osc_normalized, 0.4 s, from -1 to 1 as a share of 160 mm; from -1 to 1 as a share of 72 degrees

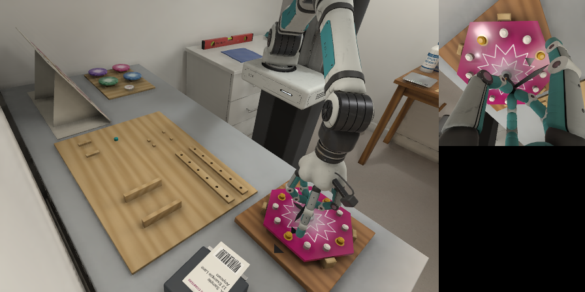R 501 479 901, 0 0 -100, 10 -100 0, 8, tips 0 -12 133, 90 -29 145, 7 10 133, -7 10 133, -90 -29 145. Base. Camera 975 635 1378, -56 -57 -60, -75 65 8

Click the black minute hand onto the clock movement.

[-0.024, 0.054, -0.068, -0.004, -0.003, -0.052, 1.00, 0.000, 0.000, 0.000, 0.000, 0.000, 0.000, 0.000, 0.000, 0.000, 0.000, 0.000, 0.000, 0.000, 0.000, 0.000, 0.000, 0.000, 0.000]
